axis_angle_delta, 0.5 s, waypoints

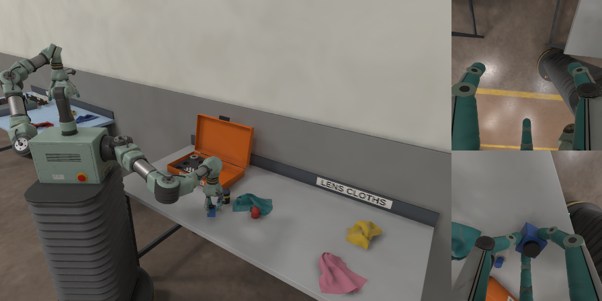R 7 -631 71, -1 0 -100, 5 100 0, 33, tips 0 -18 145, 26 13 146, -25 12 146. L 492 251 494, 0 0 -100, 0 -100 0, 142, tips 0 82 147, 71 -41 147, -71 -41 147. Base. Camera -1206 -702 966, 90 1 -43, 1 -100 1

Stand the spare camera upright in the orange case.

right position: 5.9 2.8 6.5; rotation: 0.02 -0.02 1.00 6.8; gripper: 1.9; thumb: 0.0 1.0 -0.4; index: -1.8 -0.9 -0.7; middle: 1.9 -0.6 -0.8
left position: 0.0 0.0 0.0
base: 0.0 0.0 0.0
